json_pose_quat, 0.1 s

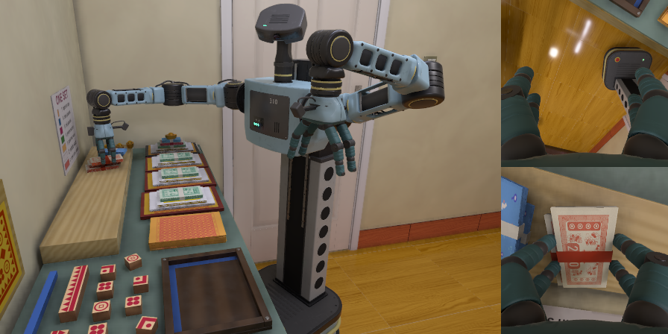R 529 -449 39, 0 0 -100, 19 98 0, 62, tips 19 -39 131, 19 39 131, -19 39 131, -19 -38 131. L 367 434 235, 0 0 -100, 0 -100 0, 112, tips 19 66 131, 19 -66 131, -19 -66 131, -19 66 131. Base. Camera 933 881 472, -60 -72 -34, -77 64 1
{"right": {"position": [0.529, -0.449, 0.039], "rotation": [0.000, 0.096, 0.995, 0.000], "gripper": 0.062, "thumb": [0.019, -0.039, 0.131], "index": [0.019, 0.039, 0.131], "middle": [-0.019, 0.039, 0.131], "ring": [-0.019, -0.038, 0.131]}, "left": {"position": [0.367, 0.434, 0.235], "rotation": [0.001, 1.000, 0.000, -0.001], "gripper": 0.112, "thumb": [0.019, 0.066, 0.131], "index": [0.019, -0.066, 0.131], "middle": [-0.019, -0.066, 0.131], "ring": [-0.019, 0.066, 0.131]}, "base": [0.000, 0.000, 0.000]}

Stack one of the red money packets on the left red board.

{"right": {"position": [0.529, -0.447, 0.047], "gripper": 0.045, "thumb": [0.019, -0.033, 0.130], "index": [0.019, 0.032, 0.131], "middle": [-0.019, 0.031, 0.130], "ring": [-0.019, -0.030, 0.130]}, "left": {"position": [0.367, 0.435, 0.235]}}
